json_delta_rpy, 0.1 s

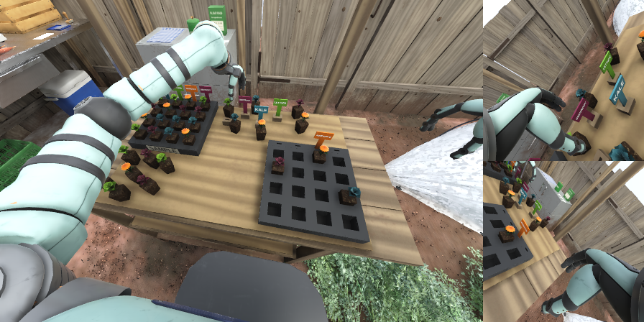R 453 -352 203, 0 0 -100, 97 25 0, 64, tips 12 1 104, 18 77 105, 3 77 105. L 674 130 138, 1 0 -100, -95 32 -1, 64, tips 12 -1 105, 17 -77 106, 4 -78 105. Base. Head 10 46. Camera 155 13 465, 56 12 -82, 17 -98 -3

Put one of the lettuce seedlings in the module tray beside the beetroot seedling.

{"right": {"position": {"x": 0.1, "y": 0.3, "z": 0.1}}, "left": {"position": {"x": 5.6, "y": 12.2, "z": -8.1}, "rotation": {"roll": 0.2, "pitch": 0.1, "yaw": -0.6}, "grip": 0.79}}
